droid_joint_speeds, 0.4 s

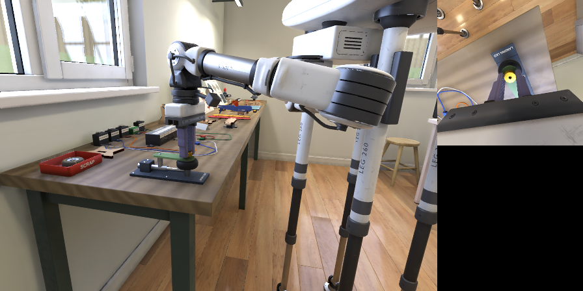R joints -75 91 76 127 81 101 165, 606 77 74, -1 1 -100, 62 78 0, 23. Torso joints 512. Base. Camera 673 672 252, -24 -94 -26, -97 24 2

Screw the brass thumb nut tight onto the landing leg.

[0.00, 0.00, 0.00, 0.00, 0.00, 0.00, 0.00, 0.65, 0.000, 0.000, 0.000, 0.000]
